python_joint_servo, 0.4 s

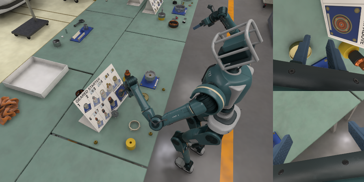R joints 80 73 -30 119 -102 108 43, 421 -384 424, 66 -10 -74, -16 -99 -1, 110. L joints 44 41 -19 91 -125 101 89, 548 332 147, 29 -16 -94, 90 -30 33, 32. Torso joints 387. Base. Camera -52 955 1171, 42 -50 -75, -77 -64 0
right.servo_j([1.395, 1.280, -0.519, 2.073, -1.782, 1.885, 0.750])
right.gripper.move(0.110)
left.servo_j([0.761, 0.715, -0.327, 1.580, -2.179, 1.764, 1.557])
left.gripper.move(0.032)
torso.move(0.387)
base.move(0.000, 0.000, 0.000)

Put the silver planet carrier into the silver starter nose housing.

left.servo_j([0.777, 0.744, -0.270, 1.420, -2.161, 1.793, 1.680])
